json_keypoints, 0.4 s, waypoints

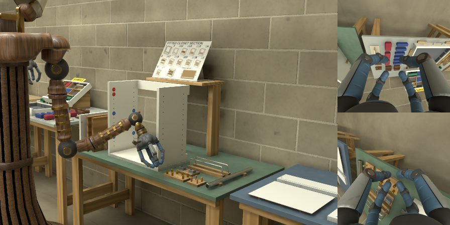R 400 -683 87, -1 -56 -83, 61 65 -45, 27, tips 0 -23 179, 24 0 179, 0 24 179, -23 0 179. L 500 599 463, 38 15 -91, -65 74 -15, 49, tips 0 35 179, 35 0 179, 0 -34 179, -35 0 179. Base. Camera -1249 -1971 726, 80 58 -16, 59 -80 2
{"right": {"points": [401.2, -615.4, 186.2, 385.7, -698.5, 97.8, 414.5, -667.6, 76.4], "thumb": [0.0, -23.5, 178.6], "index": [23.7, -0.3, 178.8], "middle": [0.4, 23.5, 179.0], "ring": [-23.4, -0.1, 178.9]}, "left": {"points": [453.6, 581.6, 572.2, 477.0, 625.0, 457.5, 522.1, 573.7, 468.1], "thumb": [0.0, 34.6, 178.7], "index": [34.8, 0.0, 178.9], "middle": [0.0, -34.2, 178.6], "ring": [-34.8, 0.0, 178.9]}, "base": [0.0, 0.0, 0.000]}

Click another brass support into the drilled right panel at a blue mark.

{"right": {"points": [444.1, -777.3, 209.6, 424.7, -810.5, 93.5, 460.3, -779.4, 88.4], "index": [24.3, -0.3, 179.0], "middle": [0.4, 24.0, 178.8], "ring": [-23.5, -0.1, 178.9]}, "left": {"points": [452.8, 581.6, 572.6, 476.1, 625.2, 457.8, 521.4, 573.7, 468.5], "thumb": [0.0, 34.7, 178.7], "index": [35.1, 0.0, 178.9], "middle": [0.0, -34.4, 178.7], "ring": [-35.2, 0.0, 178.8]}, "base": [-0.1, 0.0, 0.000]}
